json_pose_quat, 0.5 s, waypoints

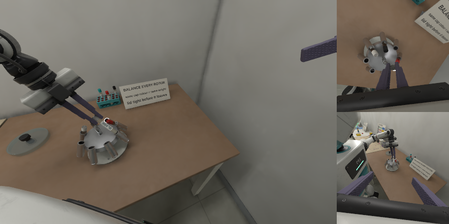R 369 -179 415, -4 87 -48, 100 0 -8, 128. L 355 348 174, 20 -26 -95, 91 -31 27, 15. Base. Camera 150 21 473, 70 18 -69, 25 -97 0
{"right": {"position": [0.369, -0.179, 0.415], "rotation": [0.384, -0.625, -0.592, -0.334], "gripper": 0.128}, "left": {"position": [0.355, 0.348, 0.174], "rotation": [0.164, 0.809, 0.565, 0.008], "gripper": 0.015}, "base": [0.000, 0.000, 0.000]}

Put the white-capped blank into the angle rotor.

{"left": {"position": [0.353, 0.330, 0.166], "rotation": [0.116, 0.804, 0.578, 0.074], "gripper": 0.010}}
